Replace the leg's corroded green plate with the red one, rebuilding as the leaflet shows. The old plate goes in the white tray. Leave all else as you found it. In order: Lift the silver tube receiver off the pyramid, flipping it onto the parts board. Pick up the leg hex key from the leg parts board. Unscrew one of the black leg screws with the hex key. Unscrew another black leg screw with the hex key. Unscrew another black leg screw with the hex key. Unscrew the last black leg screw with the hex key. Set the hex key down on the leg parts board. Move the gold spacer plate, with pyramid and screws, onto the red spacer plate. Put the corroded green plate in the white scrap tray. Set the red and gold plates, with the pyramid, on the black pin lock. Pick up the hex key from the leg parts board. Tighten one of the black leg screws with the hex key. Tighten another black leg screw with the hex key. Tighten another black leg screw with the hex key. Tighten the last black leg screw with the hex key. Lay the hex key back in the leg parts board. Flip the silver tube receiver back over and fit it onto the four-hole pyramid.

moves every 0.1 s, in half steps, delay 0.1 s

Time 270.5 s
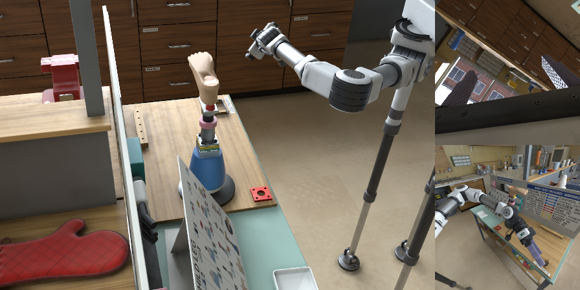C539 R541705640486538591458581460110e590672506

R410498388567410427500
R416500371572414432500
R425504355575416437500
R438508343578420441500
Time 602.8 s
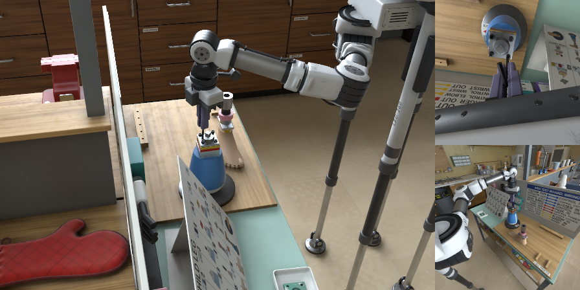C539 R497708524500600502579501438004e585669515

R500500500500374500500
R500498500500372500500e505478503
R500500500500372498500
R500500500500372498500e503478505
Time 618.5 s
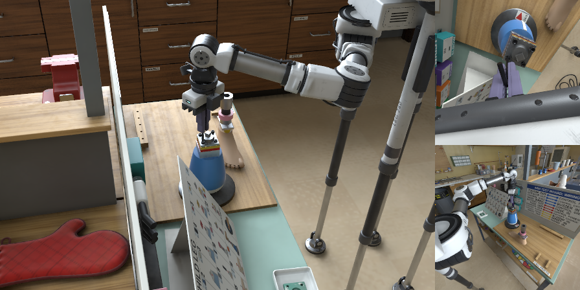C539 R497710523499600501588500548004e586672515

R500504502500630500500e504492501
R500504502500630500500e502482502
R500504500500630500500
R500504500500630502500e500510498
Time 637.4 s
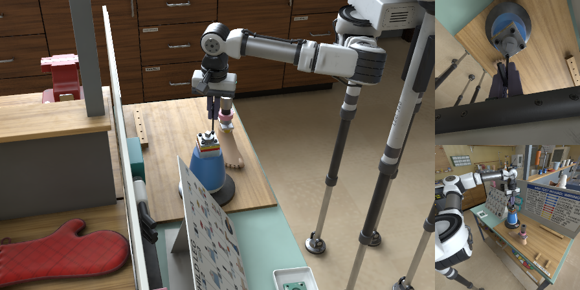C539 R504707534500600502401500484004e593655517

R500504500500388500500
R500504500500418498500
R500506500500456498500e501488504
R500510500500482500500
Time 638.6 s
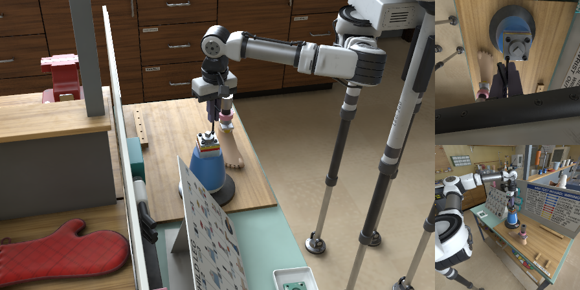C539 R504710534500600501404500473004e593657516

R500504502500624500500e496532491
R500504502500624500500
R500504502500622500500e497528493
R500504502502622500500
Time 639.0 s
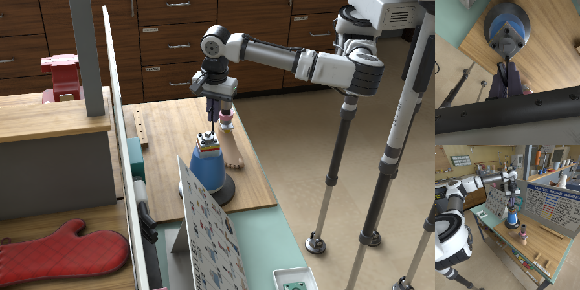C539 R504710534499600501422499562004e592663514

R500504502502622500500e495526495
R500504502500624500500
R500504502500624502500e495520497
R500504502500624502500
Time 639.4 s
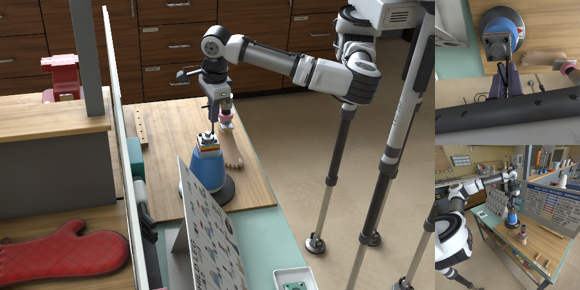C539 R504710534499600501484499599004e591668514

R500504502502622500500e498514498
R500504502500622500500e502494500
R500504502500622500500e502496500
R500504502500624502500e498506500
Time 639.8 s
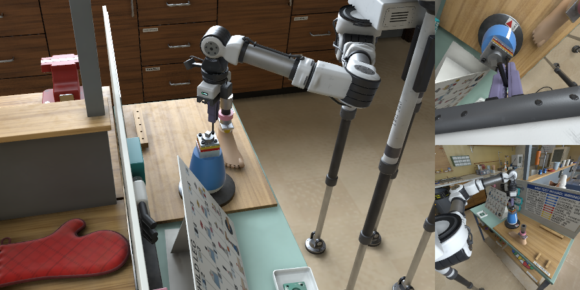C539 R504710534499600501570500571004e591668513

R500504502500624500500e500512498
R500504502500624500500e504492501
R500504502500622500500e502496500
R500504502500622502500
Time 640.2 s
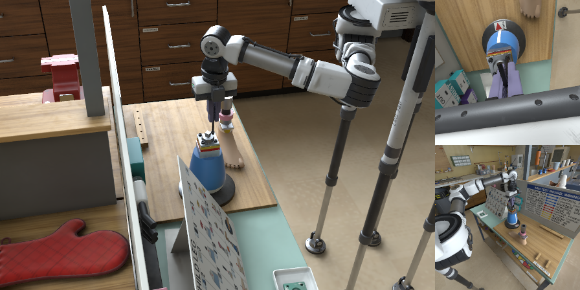C539 R504710534500600501600500495004e591668514

R500504502502622500500e497520497
R500504502502624500500e502494500
R500504502500624500500e504488501
R500504502500624502500
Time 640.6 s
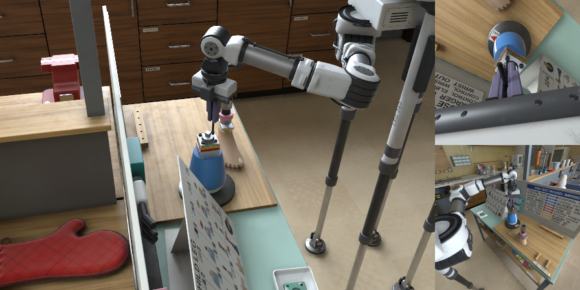C539 R504710534500600501563501422004e591668513

R500504500500622502500e497520497
R500502500502614500500
R500494502502576500500
R500486502502526500500e498494502
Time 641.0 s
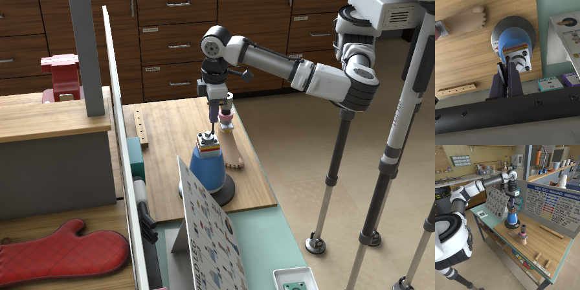C539 R504710534500600501506501400004e590672513

R500484502500460500500e503480503
R502492500500412500500e503478503
R500498500500386498500e505478503
R500500500502382498500
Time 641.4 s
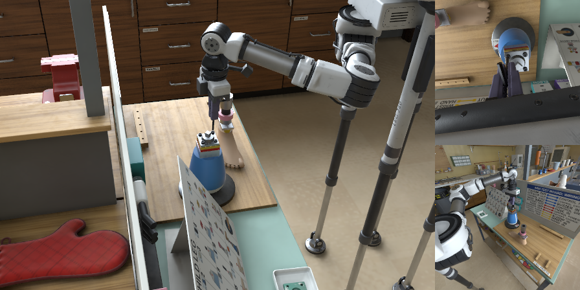C539 R504708534500600502559501419004e591668514

R500498500500380500500e505478503
R500500500500380500500e509474504
R500500500500380498500
R500500498502380498500e503474507
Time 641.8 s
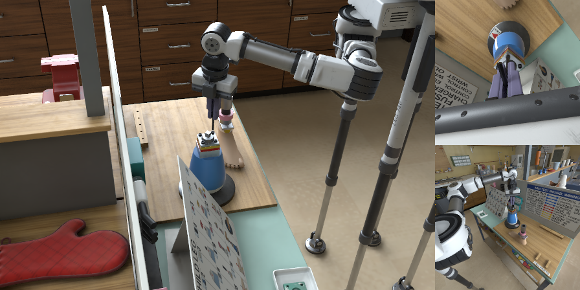C539 R505708534500600502599500488004e592664514

R500500500500380498500
R500500500500380498500
R500500500500380500500
R498500500500380500500e505480505
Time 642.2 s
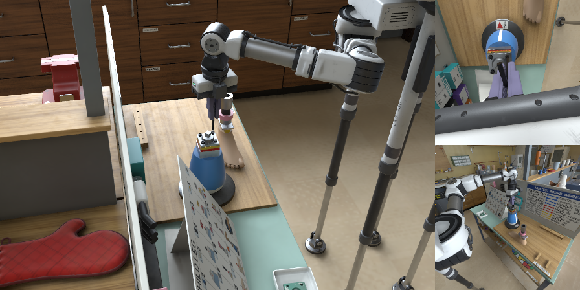C539 R504708534499600501576500565004e593660515

R500500500500380498500
R500498500502380498500e504468511
R500500500502380498500e503490503
R500498498500380500500
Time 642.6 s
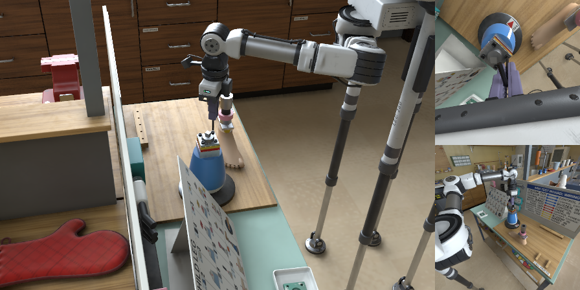C539 R504708534500600502513498599004e593655517

R500500500500382498500
R500500500500382498500e500506498
R500500500502380498500
R500500500500380500500
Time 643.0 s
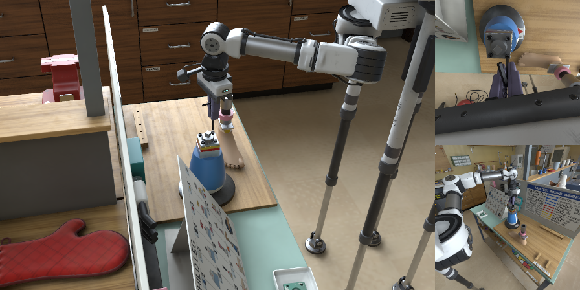C539 R504708534500600502429498570004e593656517

R498500498500380500500e500500500
R500500500500380500500e499512496
R500500500502380498500
R500500500502380498500e500500500
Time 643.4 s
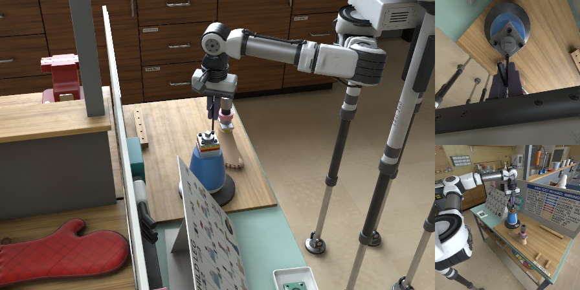C539 R504708534500600502400500495004e593656517

R500502500500380498500
R500504500500386500500
R500504500500418500500
R502506500500456500500
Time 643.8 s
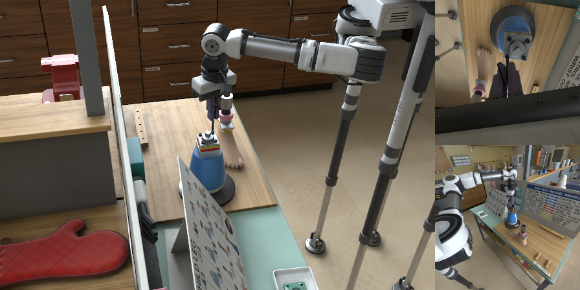C539 R504708534499600502425501434004e594654517

R500508500500484500500
R500512500500494500500
hold
hold
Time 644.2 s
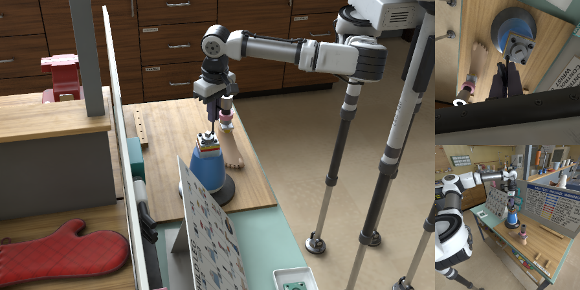C539 R505709534499600501428500431004e594654517

R500508500500548500500
R500508500500594500500e496528491
R500508500500620500500e494532490
R500504500500622500500e492530492
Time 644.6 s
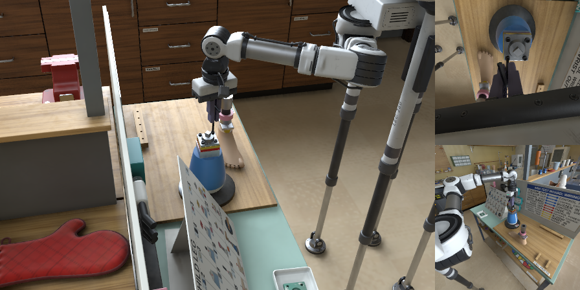C539 R504710534499600501401500484004e593658516

R500504502500622500500
R500504502500622500500e493530492
R500504502500622500500
R500504502500624502500e495524495
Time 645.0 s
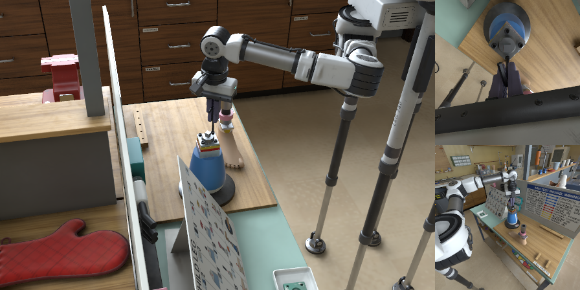C539 R504710534500600501422499563004e592664514

R500504502500624502500
R500504502502622500500
R500504502500622500500e493526496
R500504502500624500500
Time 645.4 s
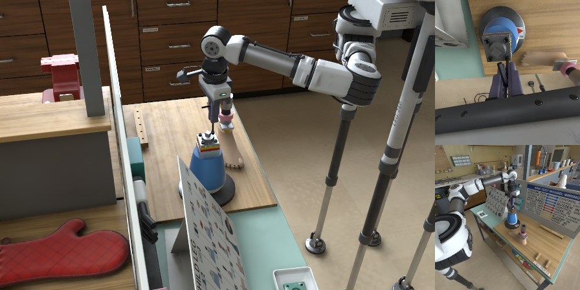C539 R504710534499600501494499600004e591669513

R500504502500624500500e500510498
R500504502502622500500e504492501
R500504502502622500500e504492501
R500504502500622502500
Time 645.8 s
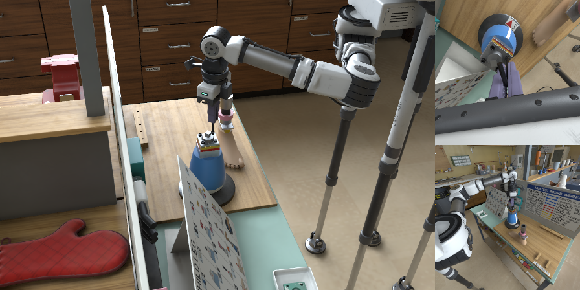C539 R504710534499600501570499571004e591669513

R500504502500624502500e498512498
R500504502500624500500e504490501
R500504502500624500500e502494500
R500504502500622500500e502506498
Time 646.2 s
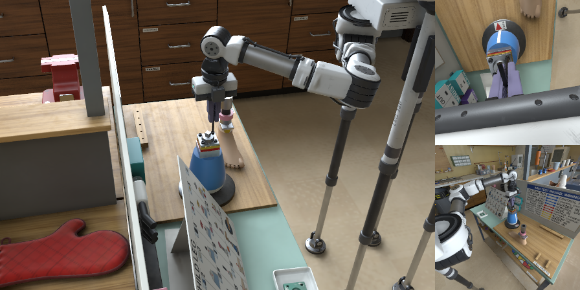C539 R504710534500600501600500505004e591669513

R500504502500622500500
R500504502500622500500e502496500
R500504500502624502500e504492501
R500504500502624502500
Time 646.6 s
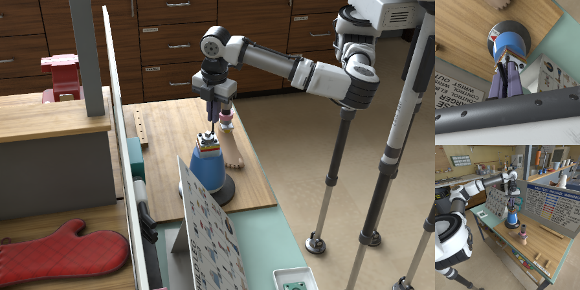C539 R504710534499600501571501429004e591669513

R500504500500622500500e497520497
R500502502500614500500
R500494502500576500500
R500486502502526500500e498494502
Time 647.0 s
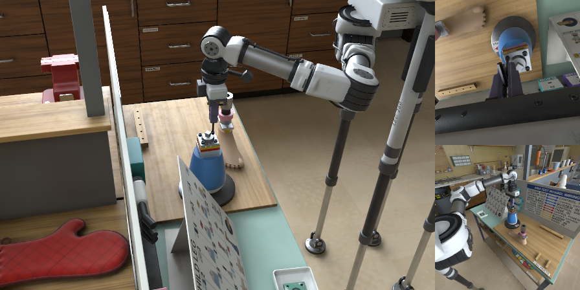C539 R504710534500600501505501400004e590672513

R500484502502460500500e503480503
R502492500500412500500e503478503
R502500498500386498500e503480503
R500500500500382498500
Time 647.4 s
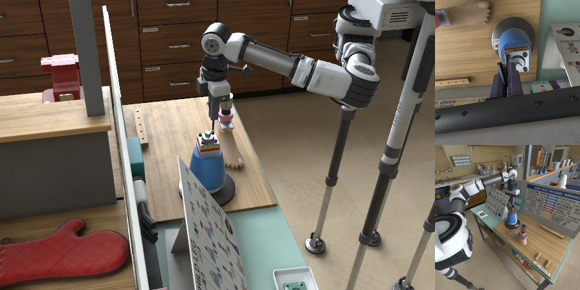C539 R505708534500600502559502419004e591668514

R500498500500380500500e505478503
R500500500500380500500e507476504
R500500500500380500500e507472506
R500500500502380498500e505472507
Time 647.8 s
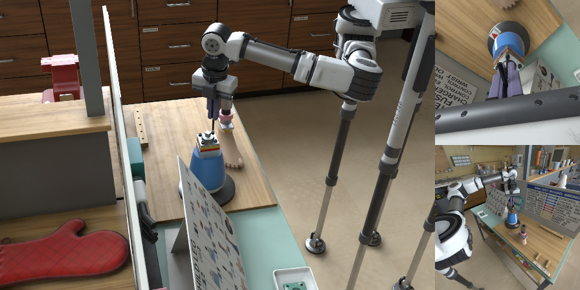C539 R505708534499600501599501488004e592664514

R498500500502380498500
R500500500502380498500
R500500500500380498500
R500500500500380498500
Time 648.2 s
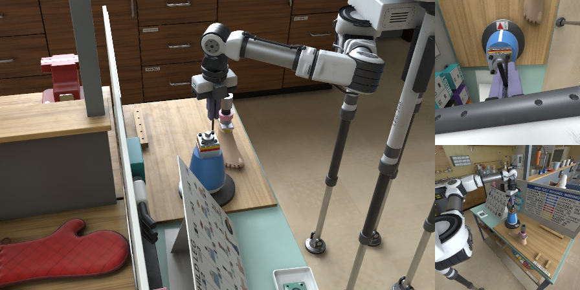C539 R505708534500600502582499557004e593660515

R498498500500380498500e505474507
R500498500500380500500
R500498498500380498500e499488504
R500500500500382498500
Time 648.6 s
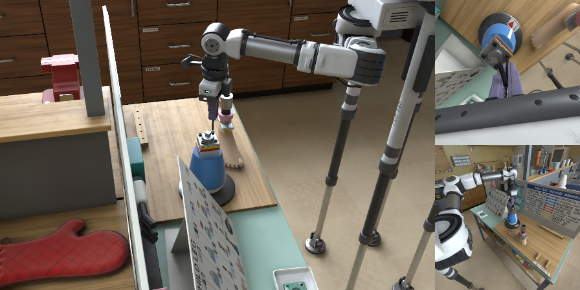C539 R504708534500600502503498600004e593656517

R498502500502382498500
R500500500500380500500e502504498
R502500500500380500500
R500500500500380498500
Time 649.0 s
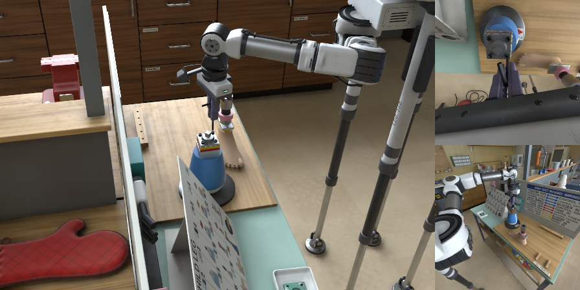C539 R504708534499600501429499570004e593656517

R500500498502380498500e502492502
R500500500502380498500e501508496
R500500500500380500500
R500500500500380498500e498502500
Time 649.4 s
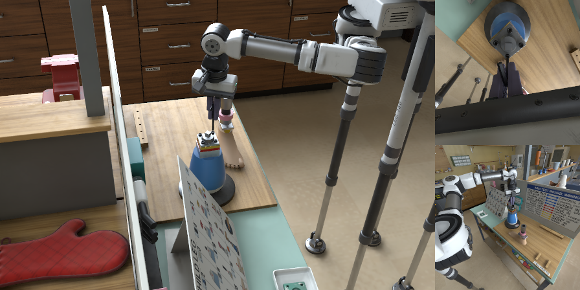C539 R504708534500600501400500495004e593655517

R500502500500380498500e500502500
R500504500502386500500
R500504500500418500500
R502506500500456500500
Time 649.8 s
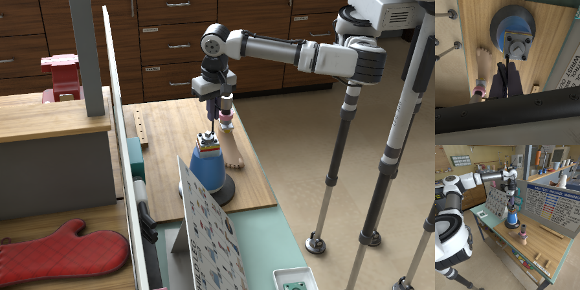C539 R505709534500600502425501434004e594655517

R500510502500484500500
R500512500500494500500
R500508500
hold
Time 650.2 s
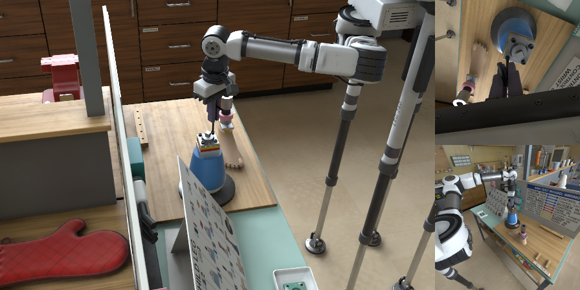C539 R505709534499600501428500431004e594655517

hold
R500508500500548500500e499512496
R500508500500594500500e496526491
R500508500500620500500e492534490
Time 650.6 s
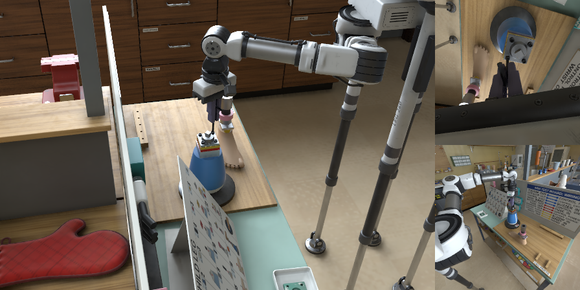C539 R504710534499600501407500464004e594657516

R500504500500622500500e496532491
R500504502500622500500
R500504502500622500500e493530492
R500504502500624500500
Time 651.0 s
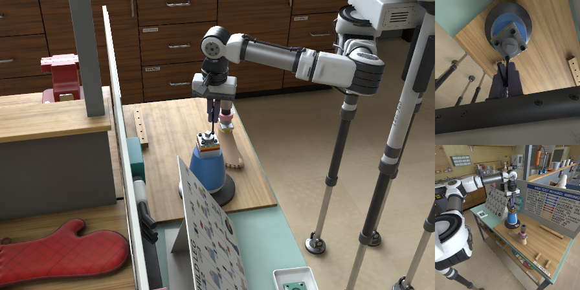C539 R504710534500600501407499536004e592663515

R500504502500624502500e493528494
R500504502500622502500
R500504502502622500500e495522497
R500504502502624500500
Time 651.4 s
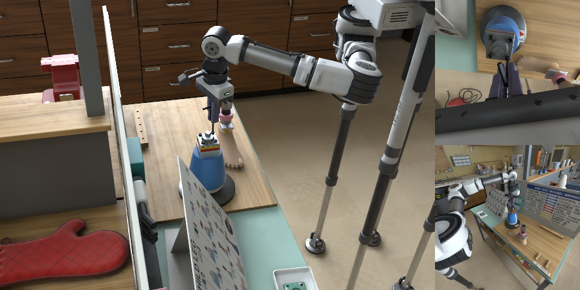C539 R504710534500600501474499597004e591668514

R500504502500624500500
R500504502500622502500e498514498
R500504502500622500500e504490501
R500504502500624500500e504490501
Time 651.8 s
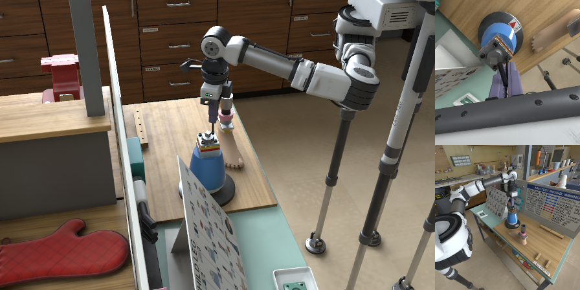C539 R504710534499600501554499584004e591670513

R500504502500624500500
R500504502500622500500e500512498
R500504502500622500500e504490501
R500504502502624502500e504490501
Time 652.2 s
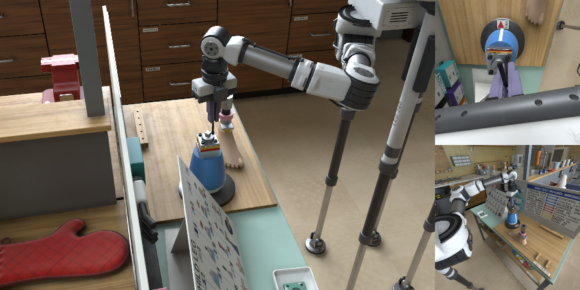C539 R504710534500600501597500526004e591669513

R500504502500624500500
R500504502500622500500e497520497
R500504502500622500500e502496500
R502504500502622502500e508490500
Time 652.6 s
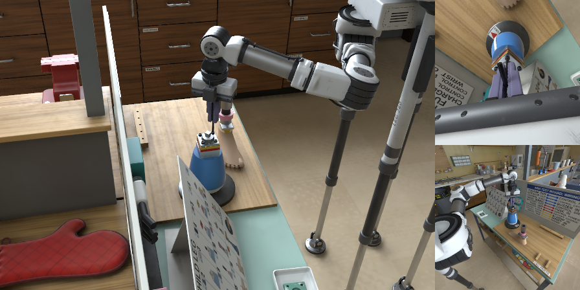C539 R504710534500600501584501445004e591670513

R502504500502624500500
R500504500500624500500e497518497
R500502502500616500500
R500494502500576500500
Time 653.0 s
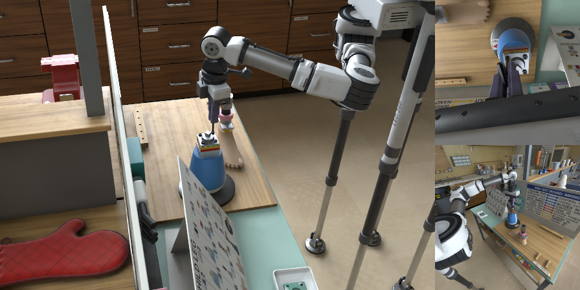C539 R505710534499600501516501401004e591671513

R500486502502524500500
R500486500502460500500e503480503
R502492500500412500500e505476503
R500498500500386498500e505476503
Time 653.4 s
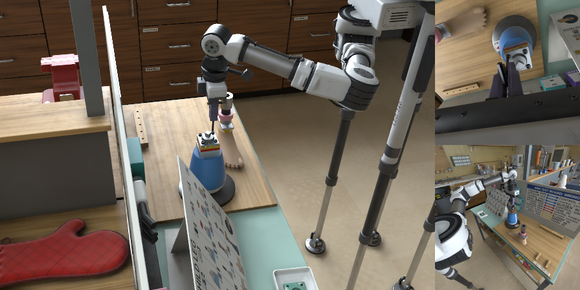C539 R505708534499600501541501409004e591669513

R500500502502382498500
R500500500500380498500e507476504
R500500498500380498500
R500498500500380498500e507472506
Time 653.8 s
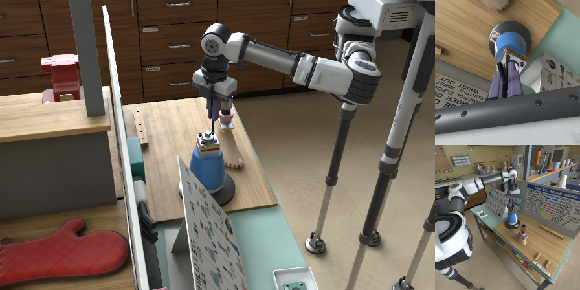C539 R504708534500600502595501468004e592665514

R500500500500380498500
R500500500500380500500e505470507
R500500500500380500500
R500500500500380500500
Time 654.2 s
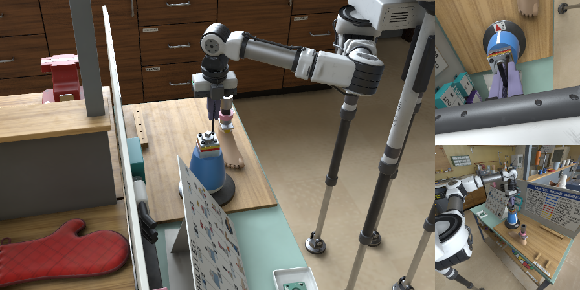C539 R505708534499600501588500548004e593660515

R500500500502382498500
R498500500502382498500e503478507
R498500498502380498500
R500498500500380498500e502492502
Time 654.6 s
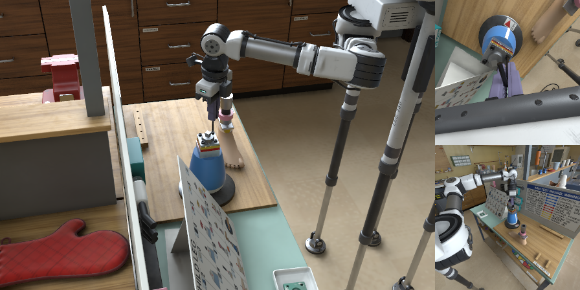C539 R504708534500600502524498597004e593656516

R500500500500380498500
R500500500500380498500
R500500500500380500500e498502500
R500498500500380500500
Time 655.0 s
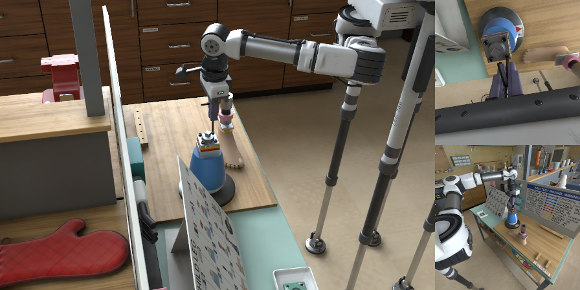C539 R504708534499600501445499584004e593656517

R500500500502380498500
R500500498502380498500e502492502
R500500500500380498500e498508498
R500500500500380500500
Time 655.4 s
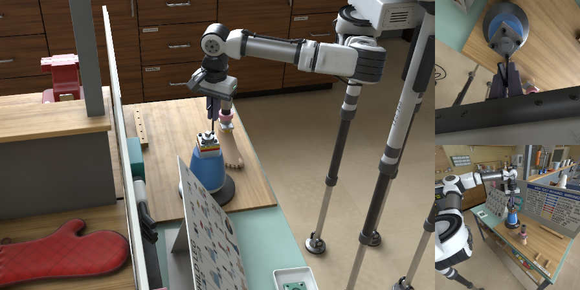C539 R504708534500600502401500516004e593656517

R500500500500380500500e500504498
R502502498500380498500
R502504500502388498500
R500506500500418500500
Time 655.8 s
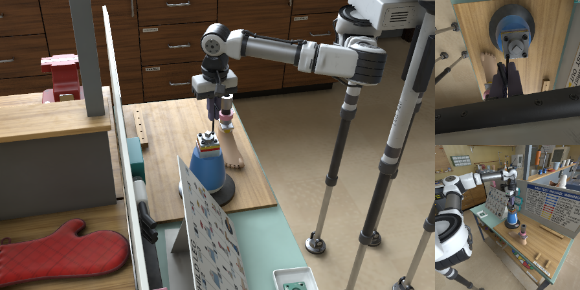C539 R505708534500600502415501448004e594655517

R500506500500454500500
R500508500
R500510500
R500510502500500500500
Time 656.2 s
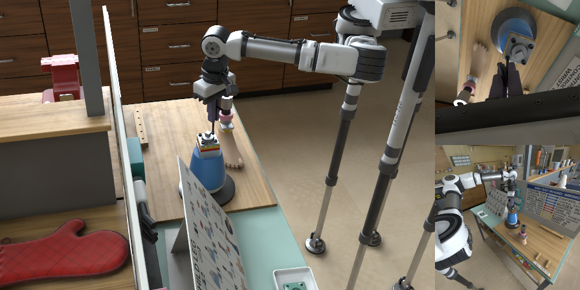C539 R504710534499600501427501432004e594654517

R500508500
hold
R500508500
hold
R500508500500526500500
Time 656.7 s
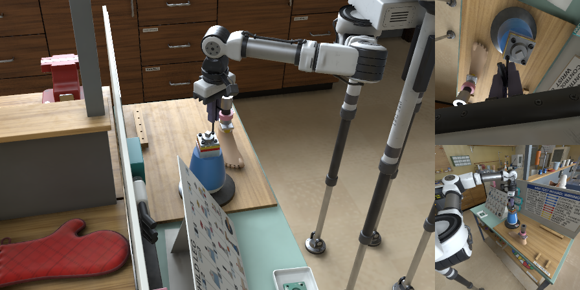C539 R505710534499600501427500432004e594655517

R500508500500570500500
R500508500500606500500e496532491
R500504500500620500500e496532491
R500504500500622502500
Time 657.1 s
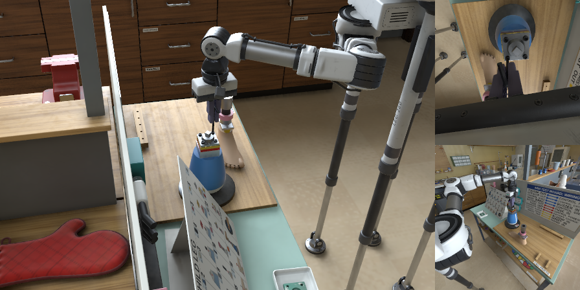C539 R504710534499600501401500485004e593660515

R500504502500622500500e493530492
R500504502500622500500
R500504502500624500500e491524496
R500504502500624500500
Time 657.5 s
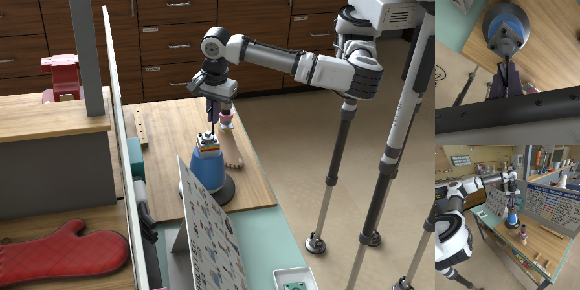C539 R504710534500600501422499563004e592665514

R500504502500624500500e493524496
R500504502500622500500
R500504502502622500500e499524496
R500504502502622502500
